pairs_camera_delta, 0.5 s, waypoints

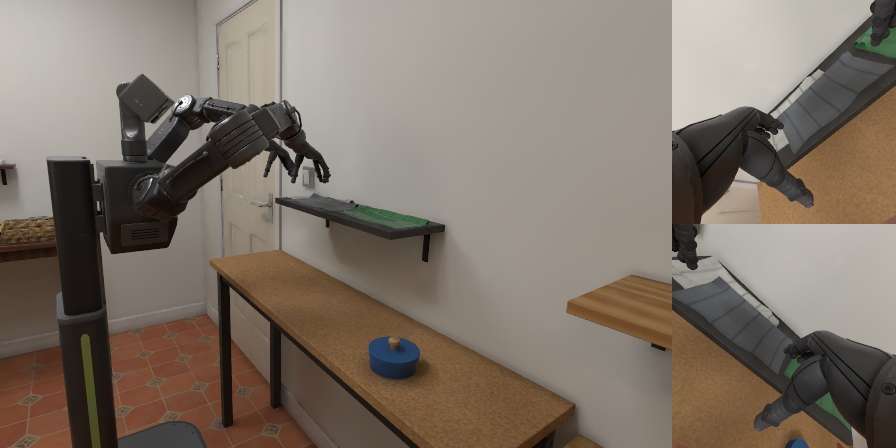R -82 -132 1163, -3 98 21, 82 -9 56, 81, tips 13 -11 103, 18 88 105, 4 90 106, -10 90 102, -24 88 86. L -190 -167 1314, -3 98 21, -82 9 -56, 81, tips 12 11 103, 17 -89 104, 4 -90 106, -11 -90 102, -24 -88 86. Base. Camera 519, 3 -98 -20

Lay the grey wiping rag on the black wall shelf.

R: position x=-7 y=+0 z=-5 rotation rx=+0.0 ry=+0.0 rz=+0.4 thumb thumb_x=+0 thumb_y=+0 thumb_z=+1 index index_x=+0 index_y=+1 index_z=+0 middle middle_x=+0 middle_y=+0 middle_z=+0 ring ring_x=+0 ring_y=+0 ring_z=+0 little little_x=+1 little_y=+0 little_z=+0 | L: position x=-7 y=+0 z=-5 rotation rx=+0.0 ry=+0.0 rz=+0.1 thumb thumb_x=+0 thumb_y=+0 thumb_z=+0 index index_x=+0 index_y=+0 index_z=+0 middle middle_x=+0 middle_y=+0 middle_z=+0 ring ring_x=+0 ring_y=+0 ring_z=+0 little little_x=+0 little_y=+1 little_z=+1 | base forward=+0 left=+1 turn_left=+0.0
